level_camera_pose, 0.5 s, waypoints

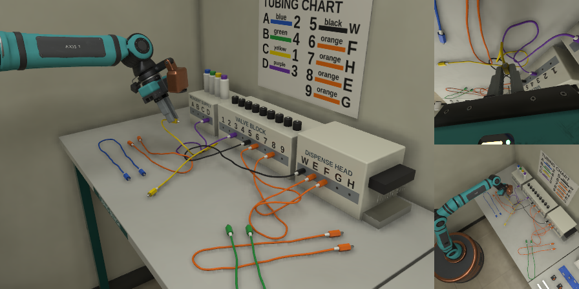R -151 408 1101, 43 88 -19, 38 1 93, 13. Camera 1384, -1 42 91, 100 3 0
R462602525543588481538501593013

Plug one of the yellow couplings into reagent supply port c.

R466607555547585523456500590000
